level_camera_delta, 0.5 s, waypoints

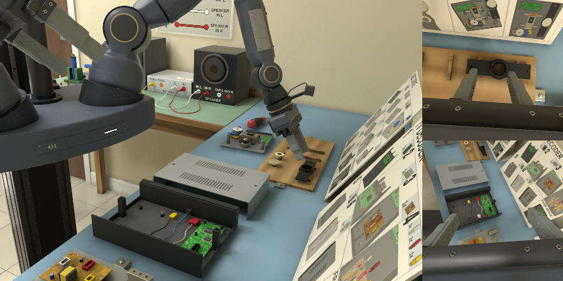R -180 91 490, 66 67 35, 67 -30 -68, 110. L 259 391 890, 48 85 -23, -43 0 -90, 48. Base. Camera 454, 2 38 92, 100 -4 0

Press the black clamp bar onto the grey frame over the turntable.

R500499501500500500500 L510509481501501500500 B500500500
